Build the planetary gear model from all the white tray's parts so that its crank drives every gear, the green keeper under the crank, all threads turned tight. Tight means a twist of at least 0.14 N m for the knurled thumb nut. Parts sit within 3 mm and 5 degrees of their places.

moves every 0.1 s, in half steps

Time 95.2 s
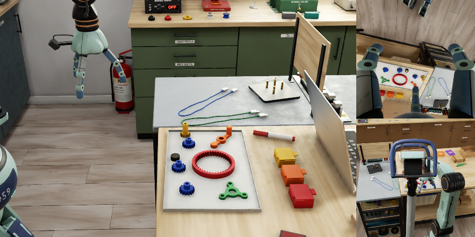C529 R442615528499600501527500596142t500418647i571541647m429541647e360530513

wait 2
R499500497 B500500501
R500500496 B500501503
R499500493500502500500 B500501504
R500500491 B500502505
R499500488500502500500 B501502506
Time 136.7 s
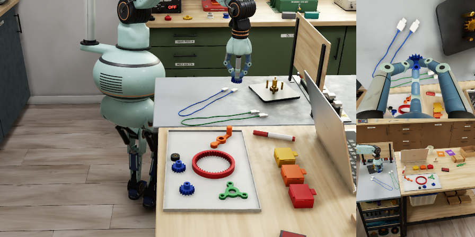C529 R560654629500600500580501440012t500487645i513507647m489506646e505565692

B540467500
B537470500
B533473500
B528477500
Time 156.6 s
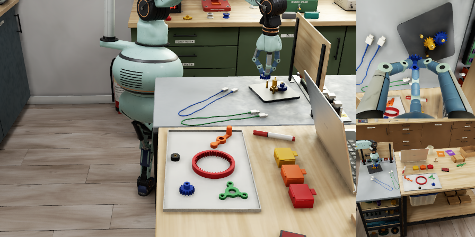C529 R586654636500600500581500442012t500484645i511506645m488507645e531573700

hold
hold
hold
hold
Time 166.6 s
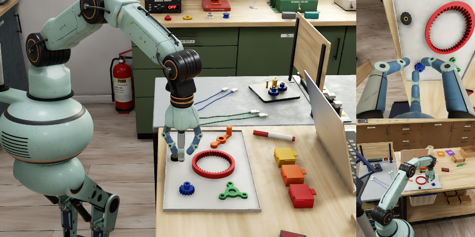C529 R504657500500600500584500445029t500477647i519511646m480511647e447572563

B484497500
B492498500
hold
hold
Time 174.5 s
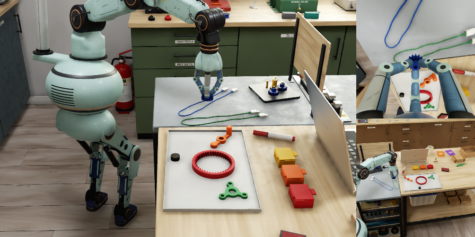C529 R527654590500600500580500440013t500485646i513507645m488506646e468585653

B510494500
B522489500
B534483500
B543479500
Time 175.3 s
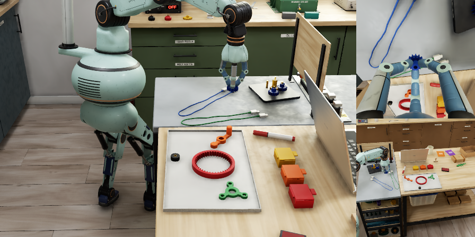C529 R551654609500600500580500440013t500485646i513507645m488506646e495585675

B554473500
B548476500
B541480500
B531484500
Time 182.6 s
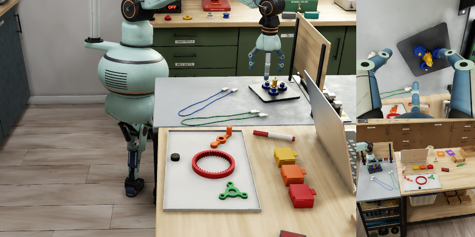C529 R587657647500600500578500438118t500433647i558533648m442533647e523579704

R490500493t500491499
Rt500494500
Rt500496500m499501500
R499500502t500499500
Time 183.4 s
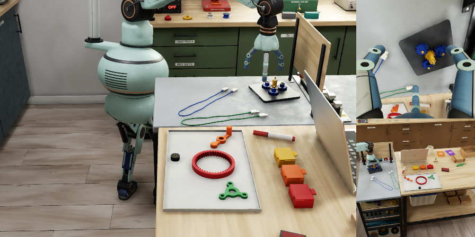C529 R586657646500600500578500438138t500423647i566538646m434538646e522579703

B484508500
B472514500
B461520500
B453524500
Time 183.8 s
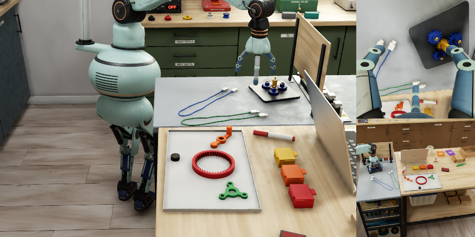C529 R576657638500600500578500438138t500423647i566538646m434538646e513579696

B448526500
B445528500
B444528500
B446527500
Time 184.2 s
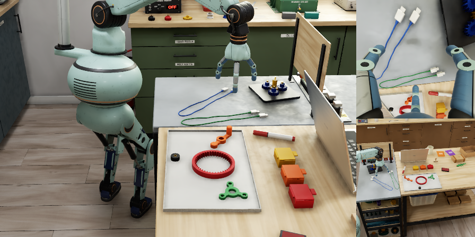C529 R553657620500600500578500438138t500423647i566538646m434538646e492579679

B450525500
B457522500
B467517500
B477512500
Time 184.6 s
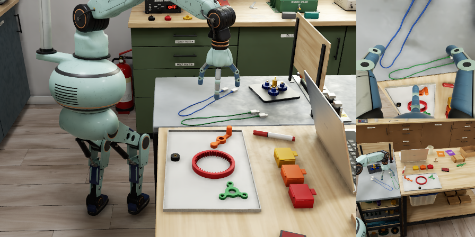C529 R537657607500600501578500438138t500423647i566538646m434538646e475579666

B489506500
B494500500
B490496500
B480493500
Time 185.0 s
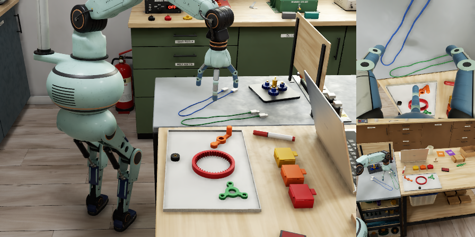C529 R536657604500600500578500438138t500423647i566538646m434538646e472579662

B469490500
B459488500
B451485500
B445483500
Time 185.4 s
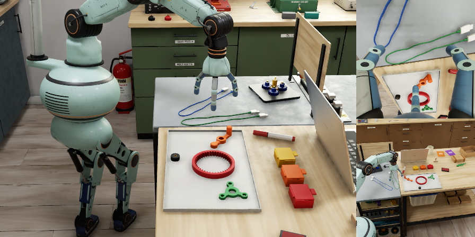C529 R533657588500600500578500438138t500423647i566538646m434538646e470579645

B440482501
B437481501
B437480500
B438480500
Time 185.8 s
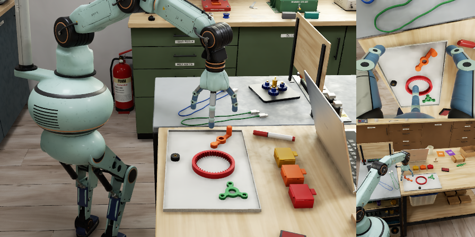C529 R529657556500600500578500438138t500423647i566538646m434538646e466579617

B440481500
B444483501
B450485501
B457486500
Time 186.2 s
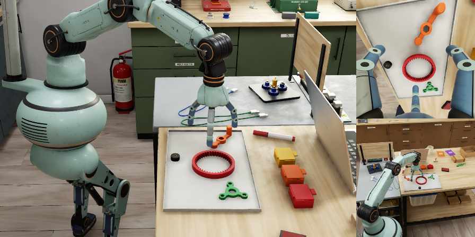C529 R526657531500600501578500438138t500423647i566538646m434538646e463579591

B466489500
B475492500
B486496500
hold
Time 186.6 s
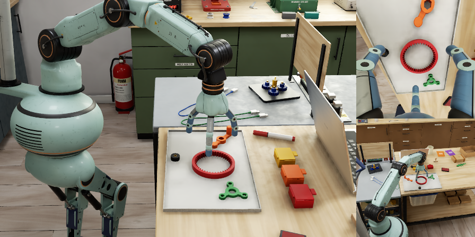C529 R525657522500600501578501438138t500423647i566538646m434538646e462579579

hold
hold
hold
hold
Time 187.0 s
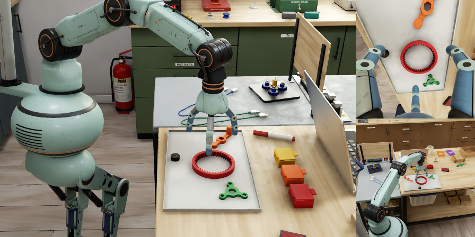C529 R525657522500600500578500438138t500423647i566538646m434538646e462579580

hold
hold
R506502483
R511508465
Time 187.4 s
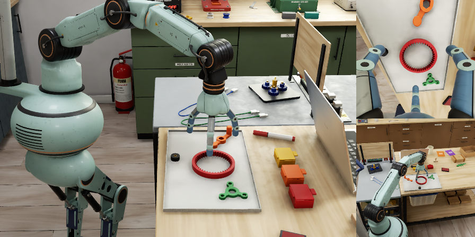C529 R526657520500600500578500438138t500423647i566538646m434538646e462581578

R509534469
R505556480498500499500
R504564493
R501562498
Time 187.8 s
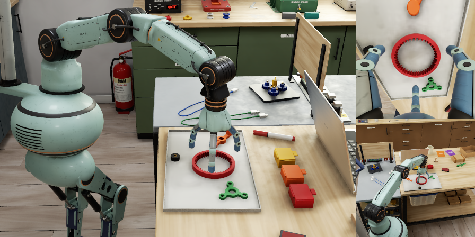C529 R527669516500600500578500438138t500423647i566538646m434538646e464590574

R500548500
R500534500
hold
R500504500
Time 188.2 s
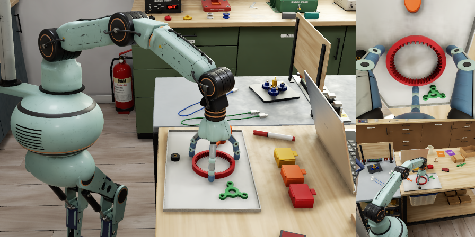C529 R527675516500600500578500438138t500423647i566538646m434538646e465592574

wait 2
Rt500505500i495497500m505497500
hold
Ri495497500
Rt500502500i496497500m504498500
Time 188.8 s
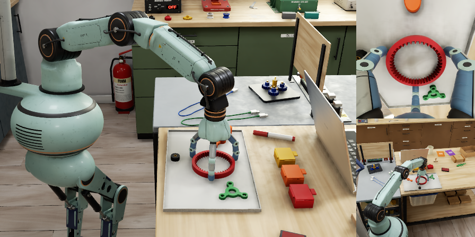C529 R527675516500600500578500438127t500428647i561536646m438535647e465592574

Rt500502500i495497500m504498500
Rt500502500i495497500m504497500
Rt500503500i499500500m500500501
Ri495497501m505497501
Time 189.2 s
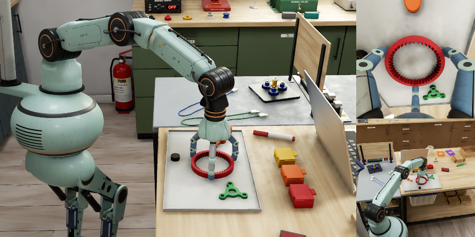C529 R527675516500600500578500438123t500430647i559534646m440534647e465592574

Rt500509502i486492502m515493502
Rt500515502i477487501m524487501
Rt500517502i476487501m524487501
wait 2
R500482500
R500462500500498500500
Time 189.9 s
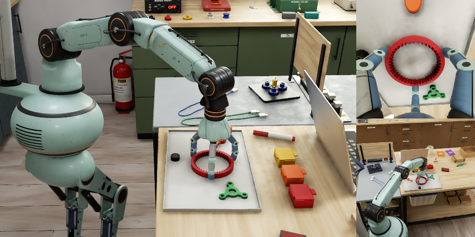C529 R527674516500600500578500438119t500431647i557533647m442533647e464591574

R498438504500488500500
R492424507500478500500
R478434518500470500500
R467454526499466502500
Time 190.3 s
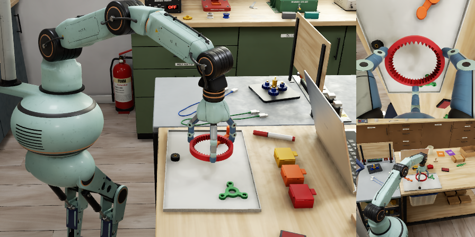C529 R525660518501600500587499450119t500431647i557533647m442533647e462582577

R469474527499468502500
R476490522502474501500
R487498512502484501500
R496500504
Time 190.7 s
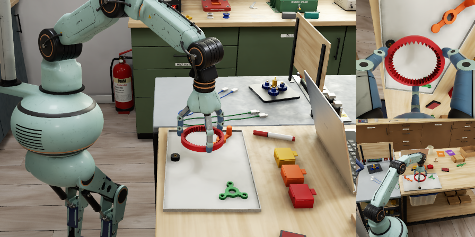C529 R519656523500600500595500468119t500431647i557533647m442533647e458572581

hold
hold
B503501500
B512504500
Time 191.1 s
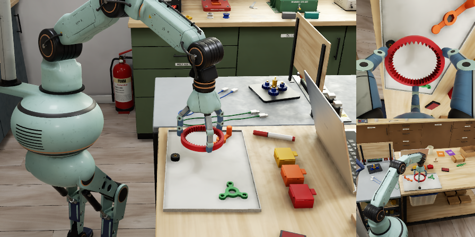C529 R520657523500600500595500468119t500431647i557533647m442533647e458572582

B524507500
B535510500
B545514500
B553516500
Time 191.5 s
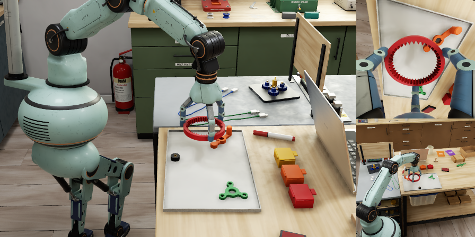C529 R522656537500600500595500468119t500431647i557533647m442533647e461572596

B559518500
B560518500
B560518501
Ri477487500m524489500 B557517501
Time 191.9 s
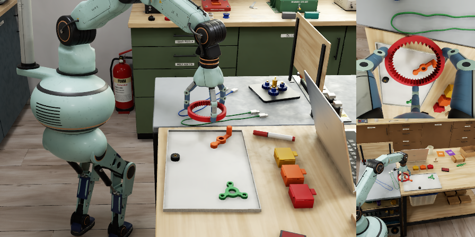C529 R526656568500600500595500468119t500431647i557533647m442533647e464572623

B552516500
B544513500
B534510500
B523507500
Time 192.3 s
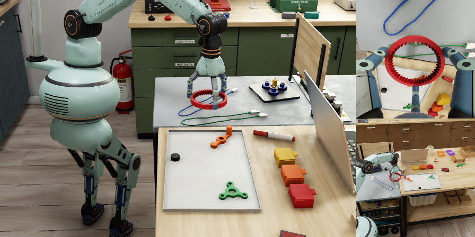C529 R528656586500600500595500468119t500431647i558532647m442533647e467572644

B511504500
B508501500
B516499500
R502500501 B531497500
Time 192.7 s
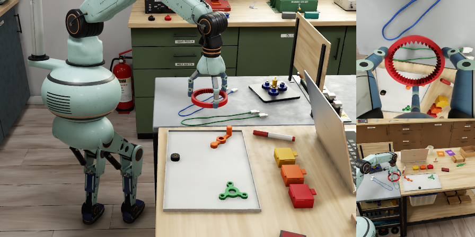C529 R530657591500600500595500468119t500431647i558532647m442533647e469572649

B545497499
B555497499
B559496499
B559496500
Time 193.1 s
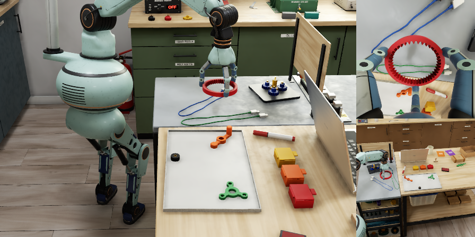C529 R542656613500600500595500468119t500431647i558532647m442533647e479572668

B554497500
Rm523488500 B546497499
B534498499
B520499500
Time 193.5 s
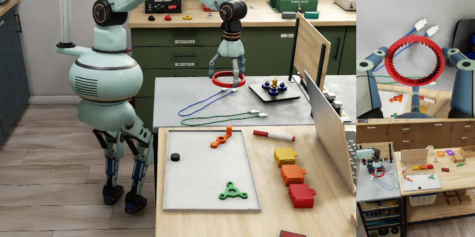C529 R551656629500600500595500468119t500431647i558532647m442533647e489572686

B507498500
B504494500
B509487500
B517480500
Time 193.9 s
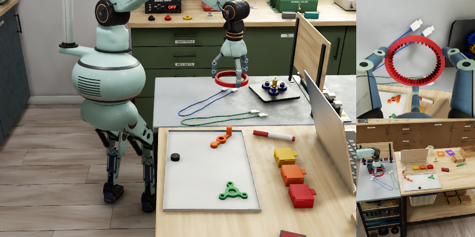C529 R553656629500600500595500468119t500431647i558532647m442533647e493572688

B523474500
B526470500
B527468500
B527468500
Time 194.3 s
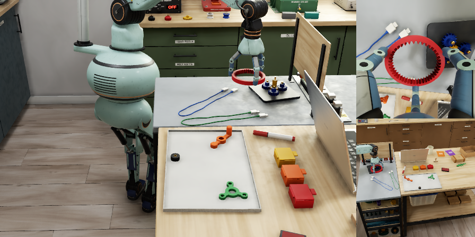C529 R572656635500600500595500468119t500431647i558532647m442533647e509572693

B526470500
Ri476489501m522487501 B522474500
B517480500
B511488500
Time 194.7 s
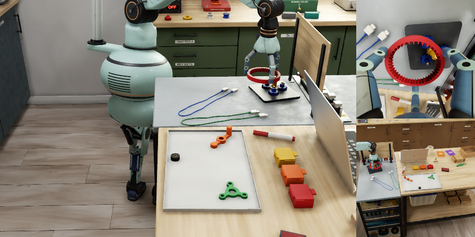C529 R585656638500600500595500468119t500431647i557533647m442533647e523572697

B505495500
hold
hold
Ri477488500m524488500
